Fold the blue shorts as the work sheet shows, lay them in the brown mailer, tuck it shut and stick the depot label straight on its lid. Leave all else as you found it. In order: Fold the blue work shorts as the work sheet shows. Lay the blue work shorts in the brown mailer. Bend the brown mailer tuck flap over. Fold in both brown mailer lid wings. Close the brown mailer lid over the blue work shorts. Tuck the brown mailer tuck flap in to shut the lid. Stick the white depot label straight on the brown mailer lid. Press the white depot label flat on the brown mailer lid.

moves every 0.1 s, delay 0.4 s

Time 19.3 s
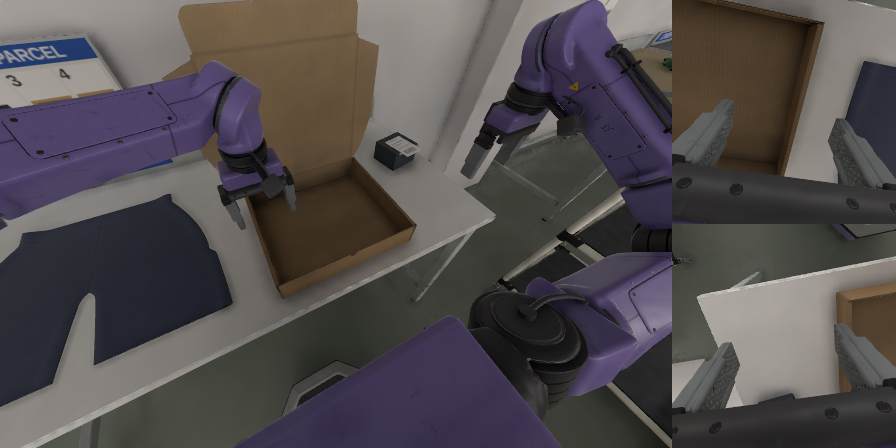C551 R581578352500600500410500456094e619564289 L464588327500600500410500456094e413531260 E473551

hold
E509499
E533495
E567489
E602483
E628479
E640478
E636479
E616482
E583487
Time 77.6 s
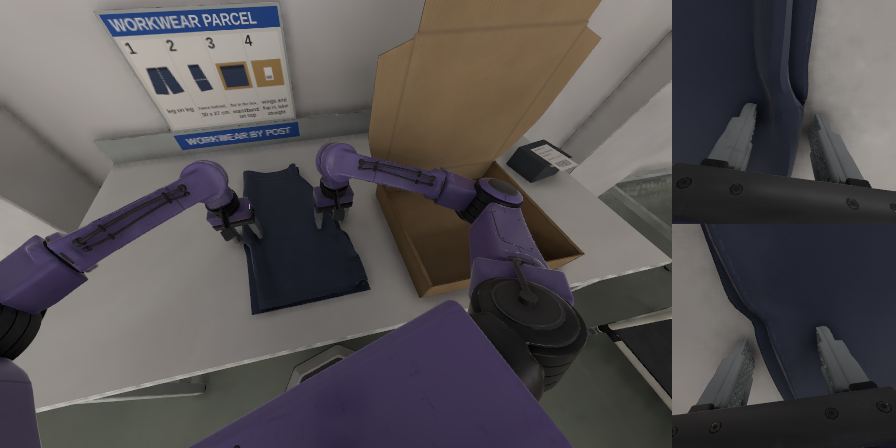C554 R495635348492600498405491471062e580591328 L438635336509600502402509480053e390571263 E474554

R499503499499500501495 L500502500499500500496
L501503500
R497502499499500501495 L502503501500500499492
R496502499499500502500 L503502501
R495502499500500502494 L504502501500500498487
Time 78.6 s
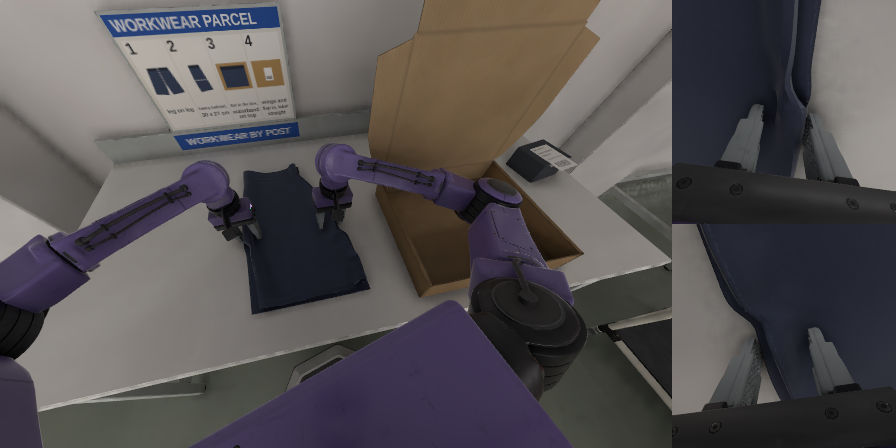C554 R494635348491600498405491471047e579591329 L439635337509600502403510480040e390572264 E474554

R495502499499500502494 L503502502500500498497
R494502499 L504502502
R495502499500500502496 L504502502501500498494
R495503499500500502500 L505503502
R496502500500500502494 L505502501501500498495
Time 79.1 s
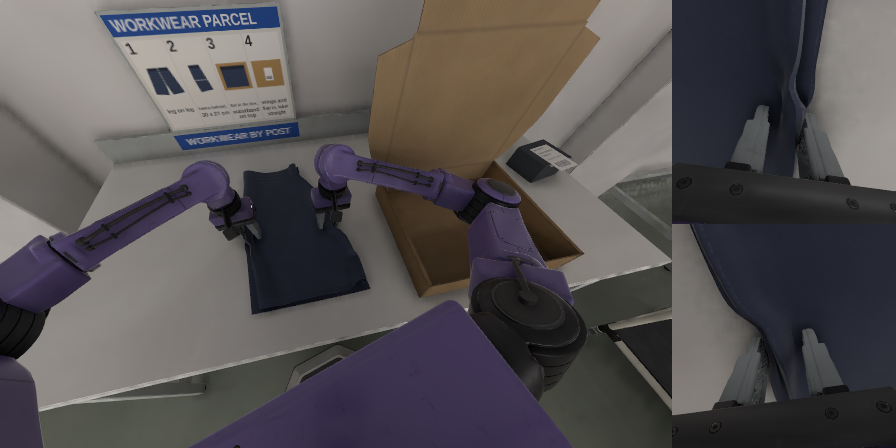C554 R492635348489599498405489471030e579591329 L440635337511599502403512479029e391572264 E474554

R495502500500500502500 L505502501
R496502500499500502495 L505502501500500498494
R496503499 L505502501500500498500
R496503499499500502492 L506502501500500498495
R495502499 L506502501500500498500
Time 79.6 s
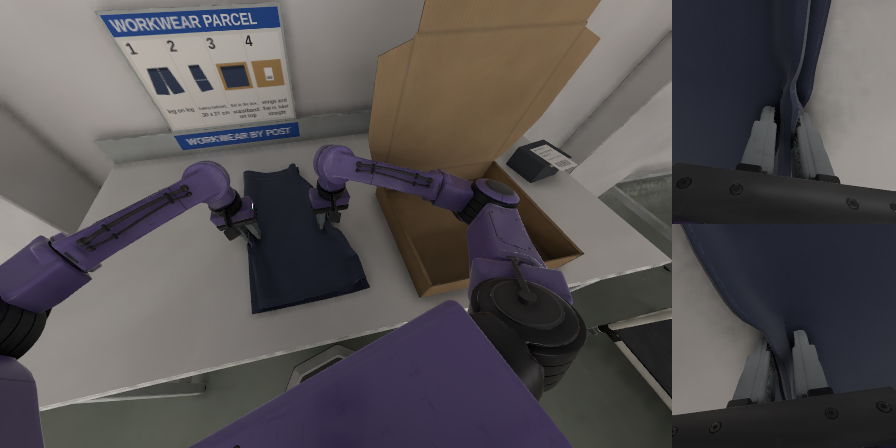C554 R491635347487599497405487471021e579592329 L441635337513599503403513479020e391572264 E474554

R495503500500500502495 L505502502500500498495
R495503500 L505502502500500498500
R497503501 L506503502500500498495
R498502501500500501500 L506503501500500498495
L504505500
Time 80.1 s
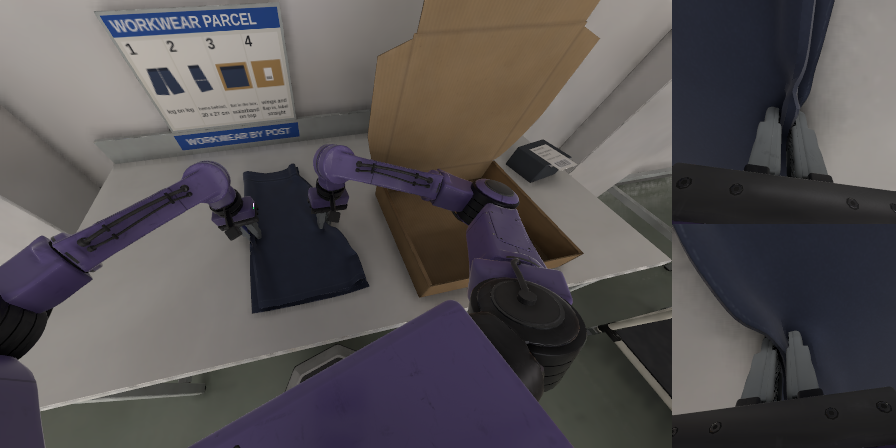C554 R489634347484599496406484471008e579592329 L442634338515599504403515479010e391572264 E474554

L501504499
R499503501 L500504499
L500504499499501500490
hold
L500503499
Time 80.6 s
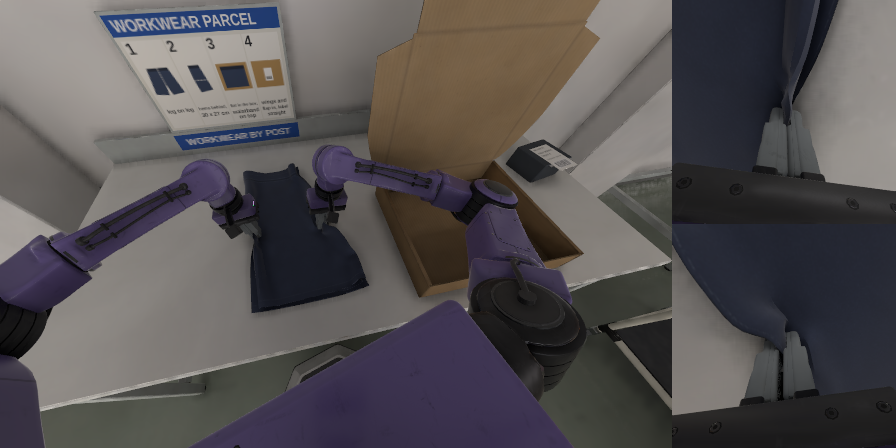C554 R488634346483599496406483471008e578592329 L443633338517598504404517479005e391572264 E474554

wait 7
R499502502
L500502499
L500503499
hold
R500503501
hold
hold
R500502501
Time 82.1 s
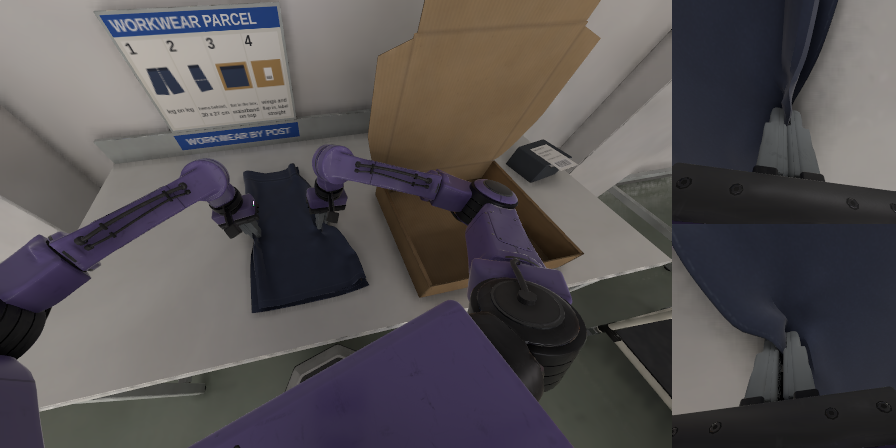C554 R488634346483598496406483471008e578592329 L443633338517598504404518480004e391572264 E474554

hold
hold
hold
R499503501
hold
hold
R500502501
hold
hold
hold
R500503501
hold
hold
R500502501
hold
hold
hold
R499503501
hold
hold
R500502501
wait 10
R500498502500503500500 L499498499
R500493502499504500500 L499493498499500500500
R500484501499505500500 L499485498
R500476500 L500476498
R501466499 L500467497
R501460498e498482504 L500461497e499481496
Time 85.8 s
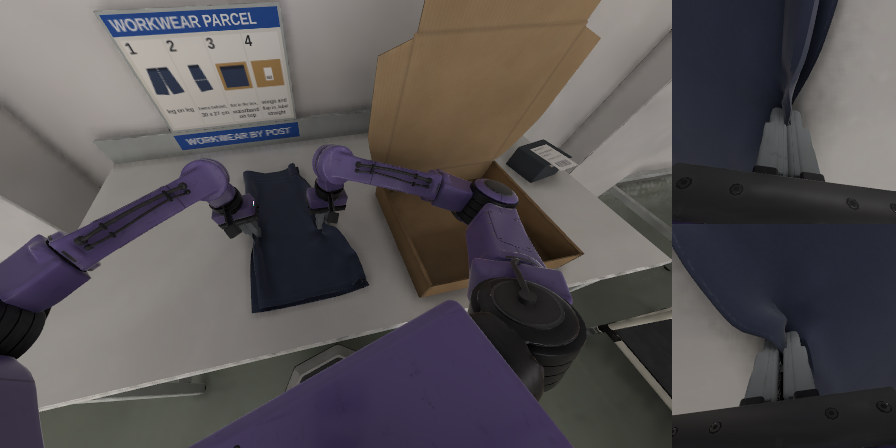C554 R488634346483598496406483472008e578592329 L443633338517598504404517480004e391572264 E474554

R502456498e497481504 L500457496e500481497
R501454497e495479505 L500455497
R501453498e495478505 L499454497
R501455497 L500456497
R501467498 L500467497
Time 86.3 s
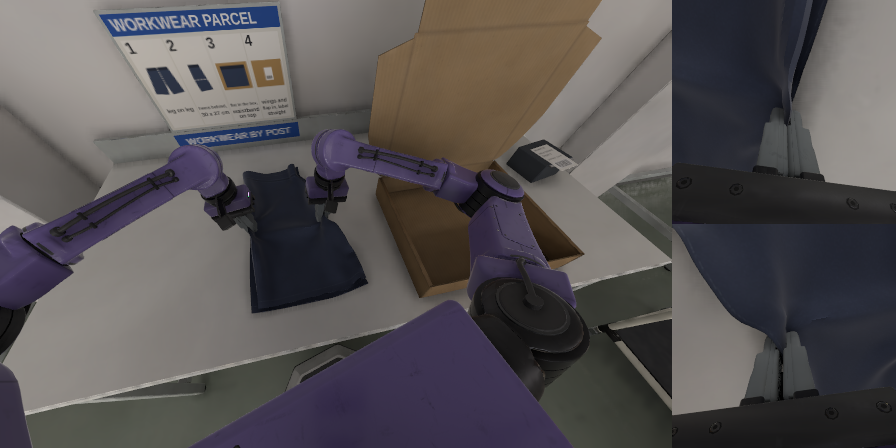C554 R489622346483598496405482475007e578586330 L443622336517598503404518480004e390565263 E474554

R501480498 L500480498
hold
hold
hold
hold
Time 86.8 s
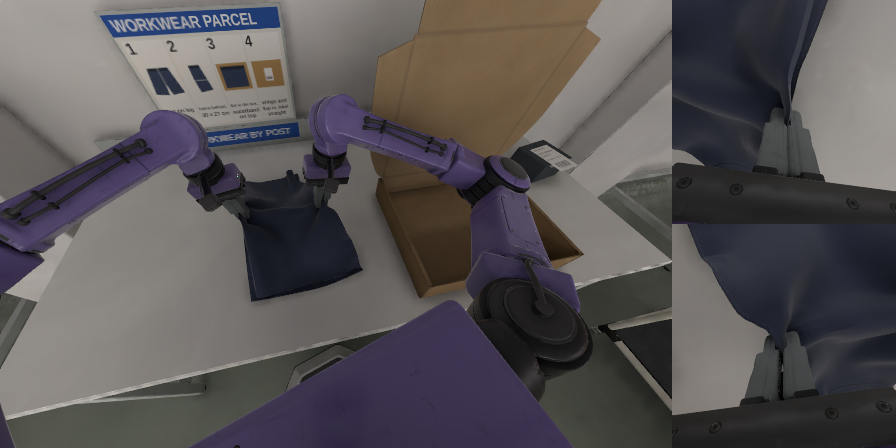C554 R489608345483598496405482475007e577580332 L443608336517598503404517480004e391559262 E474554

hold
hold
R501488497 L501488496
R501477494 L501476493
R502466490e498482501 L502465490e500483494
R503461488e498480501 L502460488e501481494
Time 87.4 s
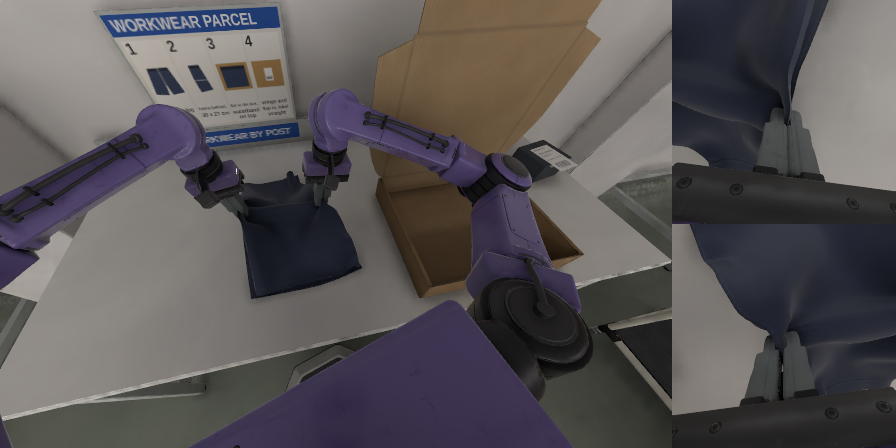C554 R489607345483598496405482475007e577578332 L443607335517598503404517480004e391558262 E474554

R503460487e497479501 L503460488e501481493
R503462489 L502461489e502480493
R502472492 L502471492
R501483495
hold
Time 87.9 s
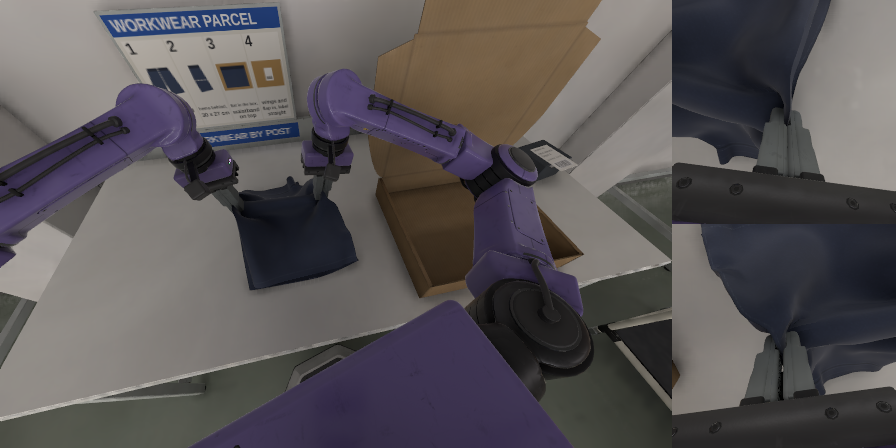C554 R490596342483598496405482475007e577572332 L444596332517598503404517479004e391552260 E474554

hold
hold
hold
hold
hold
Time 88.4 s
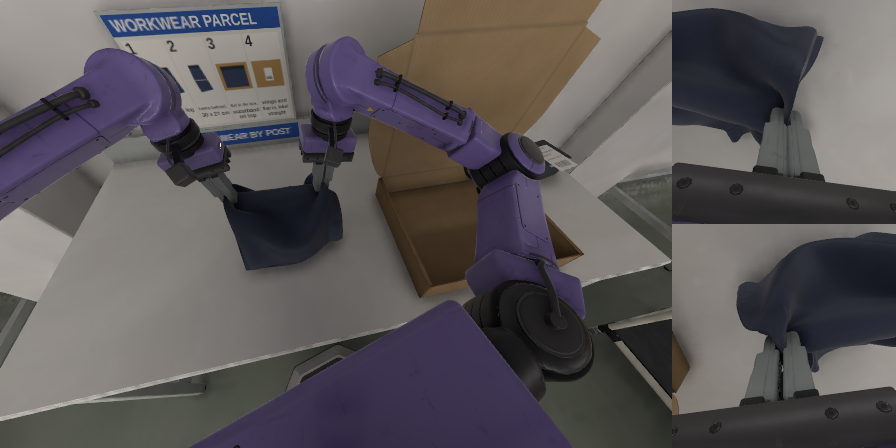C554 R490589340483598496405482475007e576568332 L444588330517598503404517480004e391549258 E474554

L500499500
R500496500e500496500 L500496500e500497500
R500491500e500491500 L500491500e500492500
R500484499e500484500 L500484499e500484500
R500477499e500477500 L500477499e500477500
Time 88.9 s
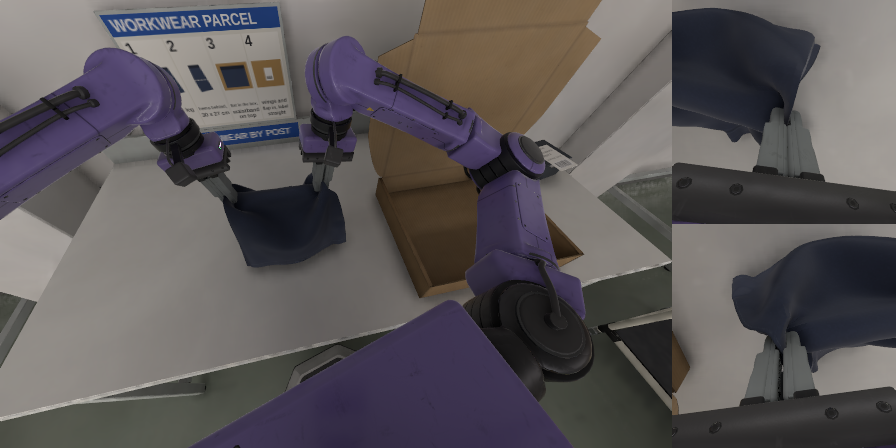C554 R490589340483598496405482475007e576568332 L444588330517598503404517480004e391549258 E474554

R500470499e500471500 L500470499e500471500
R500463499e499466500 L500463499e501466500
R501462500e500464500 L500462500e501465500
R501462500e500464500 L500463500e501465500
R501466500e500466500 L500466500e501466500
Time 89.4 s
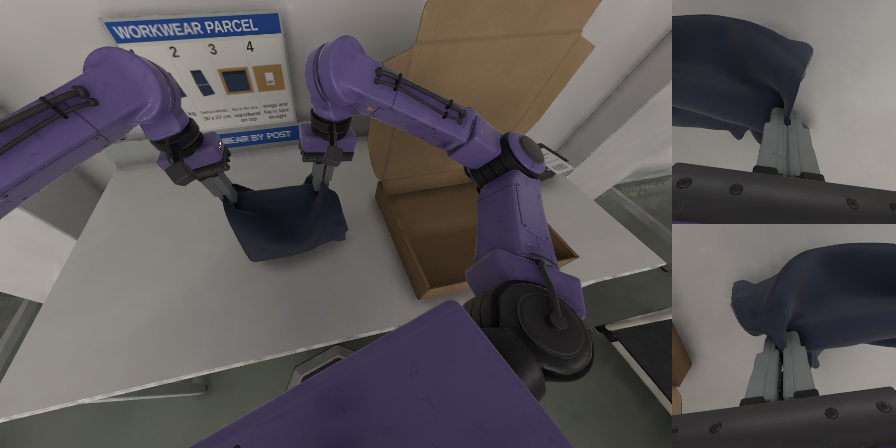C554 R490589340483598496405482475007e576568332 L444588330517598503404517480004e391548258 E474554

R500467500e500467500 L500467500e500468500
R500468500e500468500 L500468500e500468500
R500468500e500468500 L500468499e500468500
R500468499e500468500 L500468499e500468500
R500468499e500469500 L500468499e500468500
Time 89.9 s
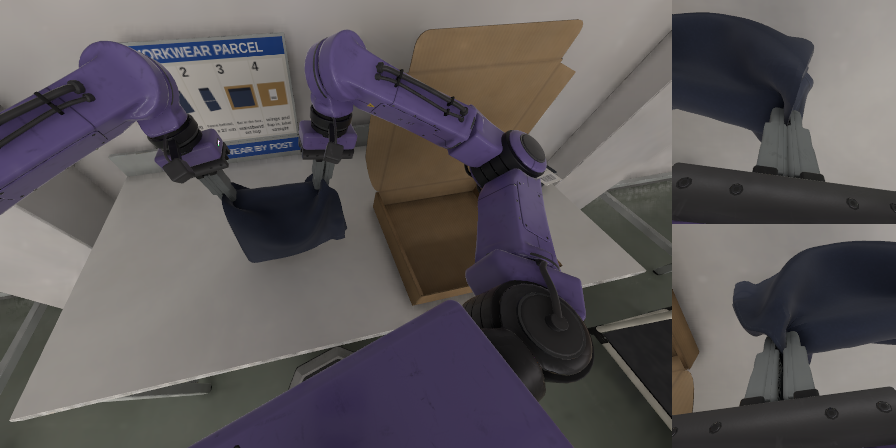C554 R490588340483598496405482475007e576568332 L444587330517598503404517480004e392549258 E474554

R500468499e500469500 L500468500e500469500
R500469500e500469500 L499469500e500469500
R500469500e500469500 L499469500e500469500
R500469500e500469500 L500469500e500469500
R500468500e500468500 L500468499e500468500
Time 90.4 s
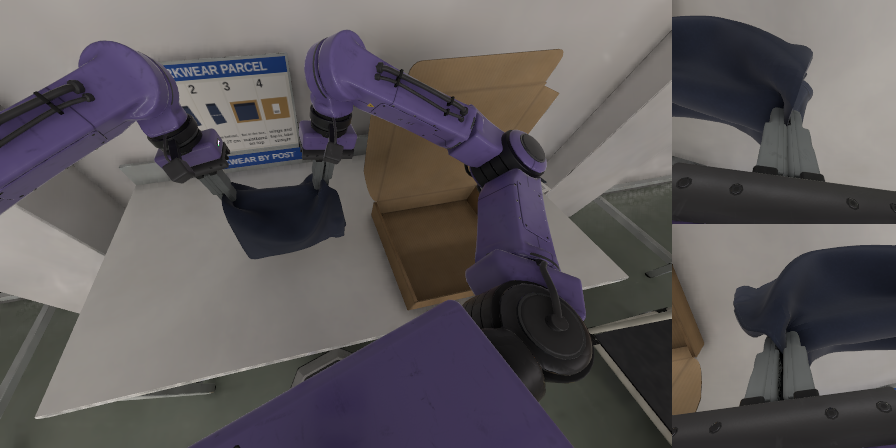C554 R490588340483598496405482475007e576568332 L444587330517598503404517480004e392549258 E474554

R500468499e500469500 L500468499e500469500
R500470499e500470500 L500470499e500470500
R501474499e501473500 L500474500e499473500
R501480500e501478500 L500480500e499477500
R501487500 L500487500e499485500
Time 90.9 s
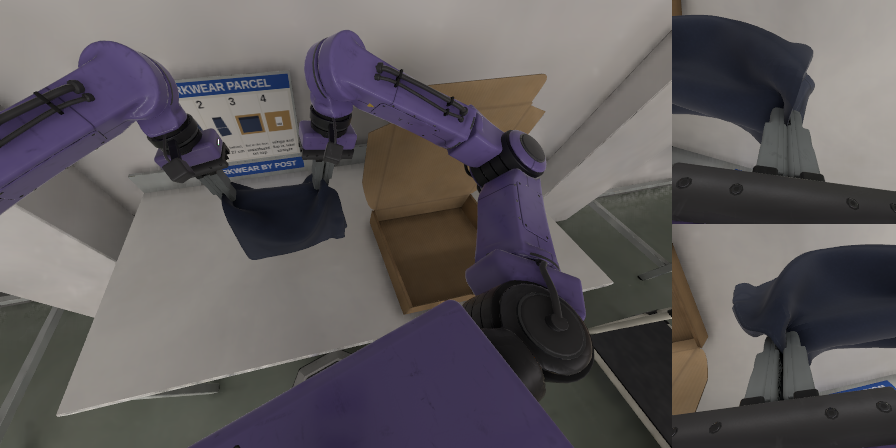C554 R490588340483598496405482475007e576568332 L444587330517598503404517480004e392549258 E474554

hold
R500497500
hold
hold
L500499499
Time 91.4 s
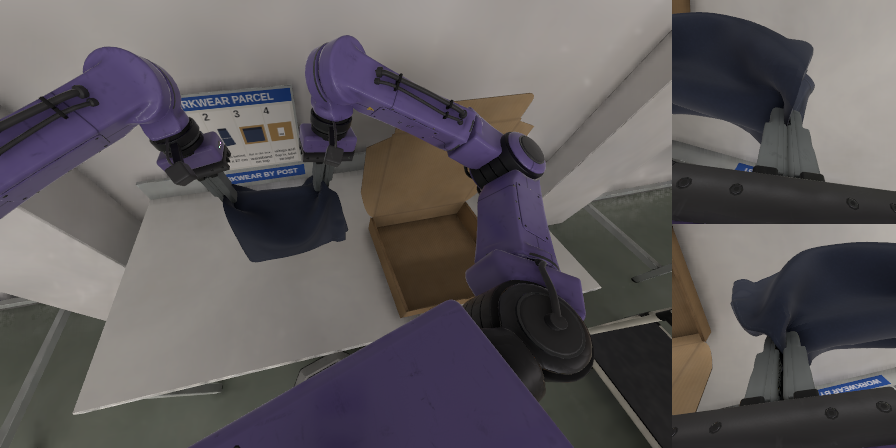C554 R490589340483598496405483475007e576568332 L444588330517598503404517479004e391549258 E474554

hold
hold
hold
hold
hold
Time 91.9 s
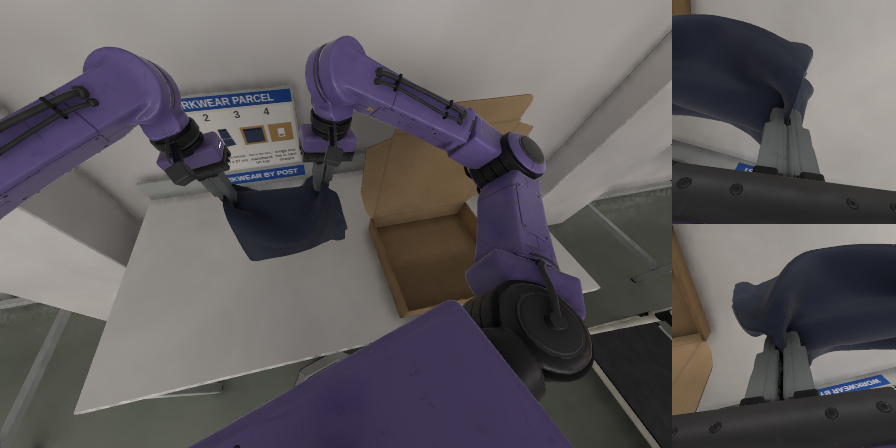C554 R490589340483598496405482475007e576568332 L444588330517598503404517480004e391548258 E474554

hold
hold
hold
hold
hold
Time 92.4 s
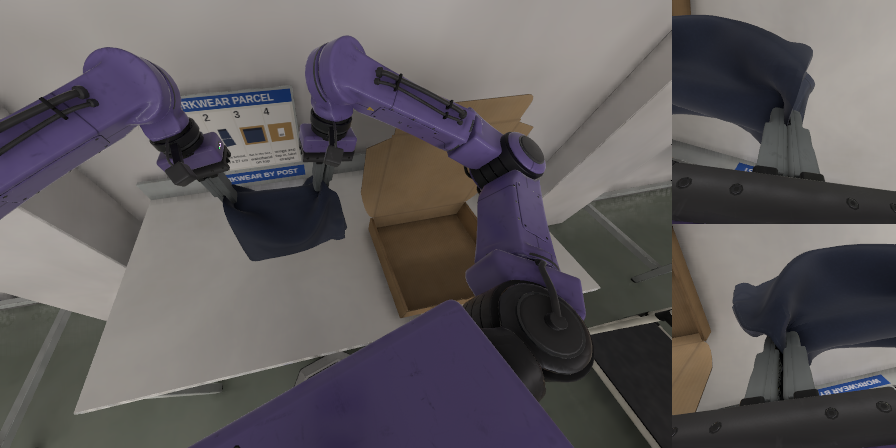C554 R490589340483598496405482475007e576568332 L444588330517598503404517480004e391548258 E474554

hold
hold
hold
hold
hold
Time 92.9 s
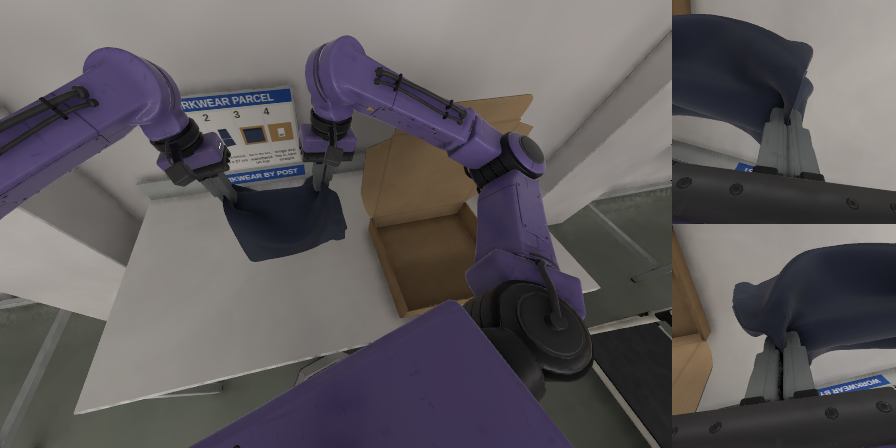C554 R490589340483598496405482475007e576568332 L444588330517598503404517480004e391548258 E474554

hold
hold
B500500497
B500500489
B500500476
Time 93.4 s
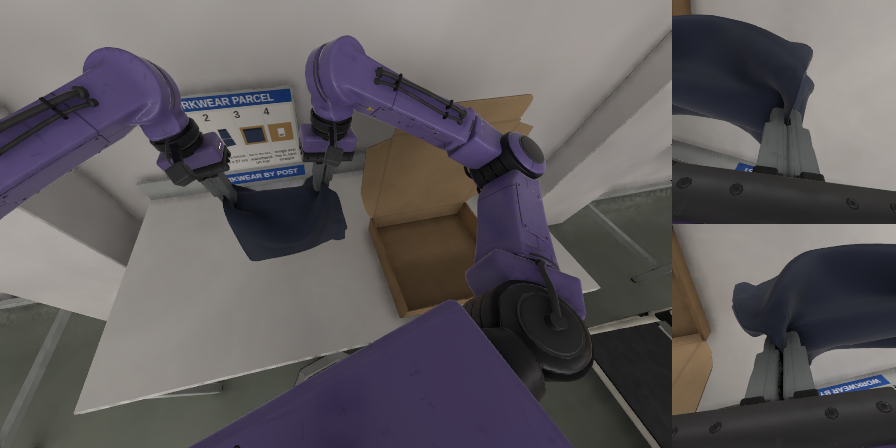C554 R490589340483598496405482475007e576568332 L444588330517598503404517480004e391548258 E474554

L502499500 B500500462
R503499500 B500500449
L503499501 B500500438
R503499500 B500500430
L501499500 B500500423
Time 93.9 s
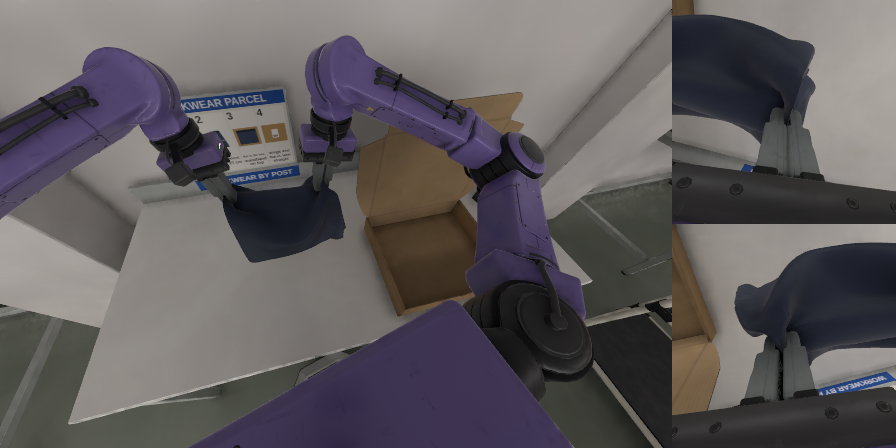C554 R490589340483598496405483475007e577568332 L444588330517598503404518480004e392548258 E474554

B500500419
B500500416
L501499500 B500500418
B500500421
B500500426
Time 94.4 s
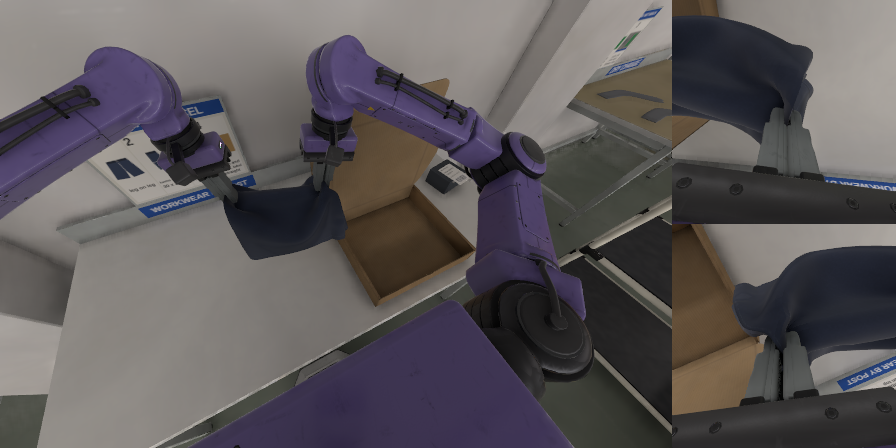C554 R491589340483598496405483475007e573568334 L445588330517598503404517479004e391548255 E474554

B500500433
B500500444
L499499498 B500500456
B500500469
R498500499 L498500498 B500500482
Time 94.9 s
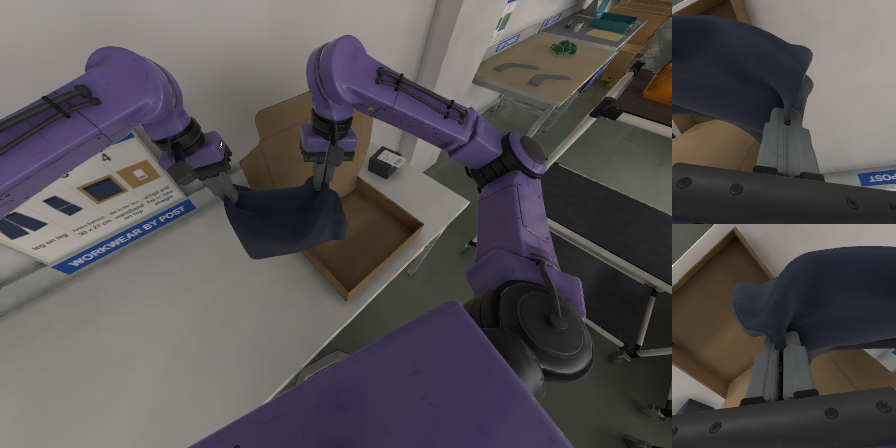C554 R491589340483598496405482475007e574568333 L445588331517599503404517479004e391548256 E474554

hold
L497500499
R498499499
L499499499
hold
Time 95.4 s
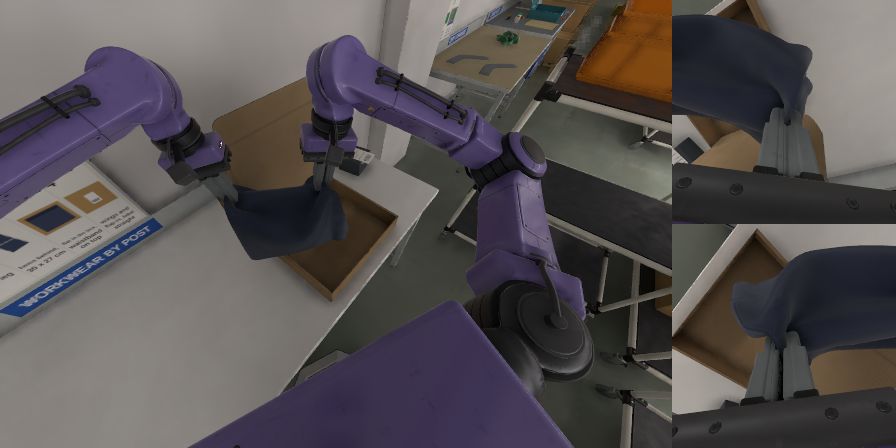C554 R490589340483598496405482475007e576568332 L445588330517599503404517479004e391548258 E474554

hold
hold
hold
hold
R501500509502497500500 L502500505502498500500
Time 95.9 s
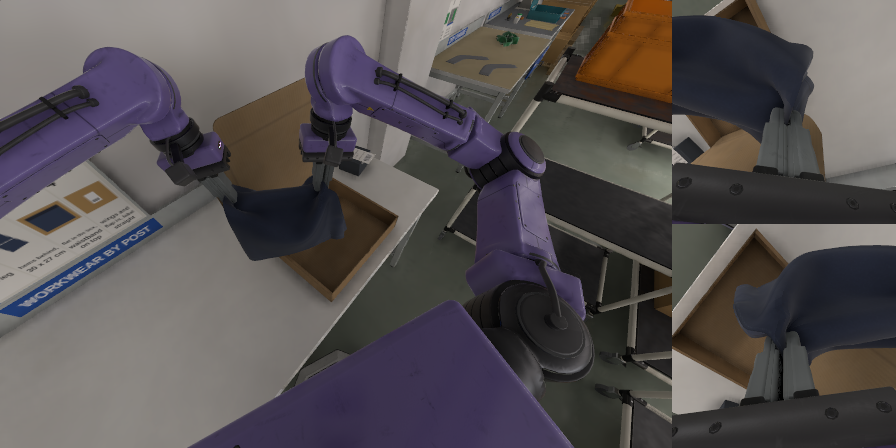C554 R490589340483598496405483475007e576568332 L444588330517598503404517479004e391548258 E474554

R503500519503494501500 L505500511504495501500
R504500532505490501500 L508500518505491502500
R505500541506487502500e496511502 L510500522506488502500
R505500548507485502500e493513503 L512500526507485502500
R505501552508484503500e493515503 L513501528508484503500
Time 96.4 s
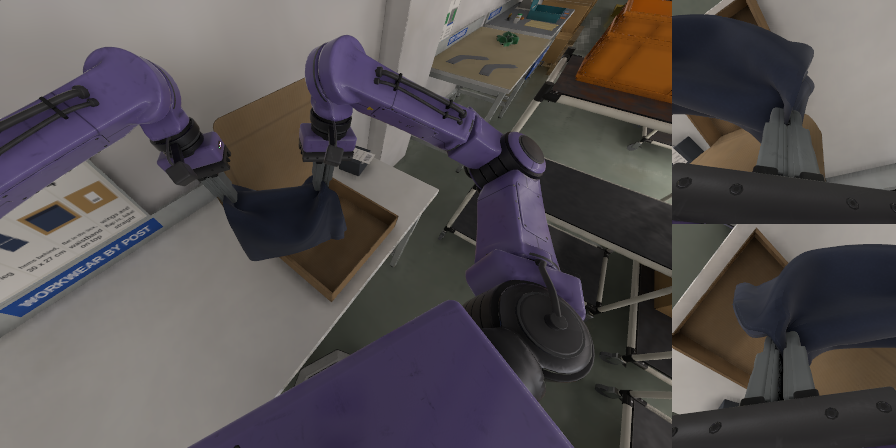C554 R490589341483598497405483474007e576568332 L445588331517598504404518479004e392548258 E474554

R505503555508483503500 L514502530509483503500
R504504558509482504500e493510502 L515503531509482504500
R503505559509482504500e489510503 L517505532509481505500
R502508560509481505500e488509503 L518507533509481505500
R502510558509482505500e488508503 L518510532509481505500e528498518
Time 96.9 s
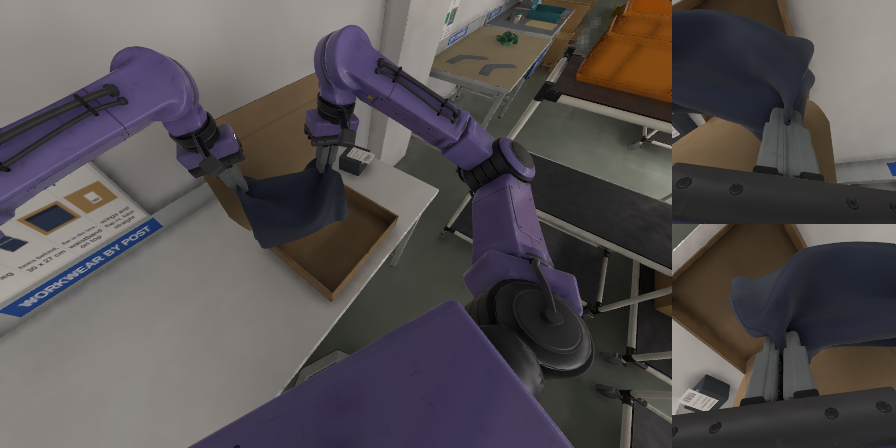C554 R492589359480598501413483455007e574572333 L449589341512598515409517462004e397546262 E474554

R501513556508482505500 L517512532508482505500
R500515552508483505500e487505503 L516515530507483505500
R499516548507484505500e485505503 L516516528507484505500
R499516542506486505500e487504502 L514516525506486505500
R499515536505489505500e487504502 L513515521505488505500
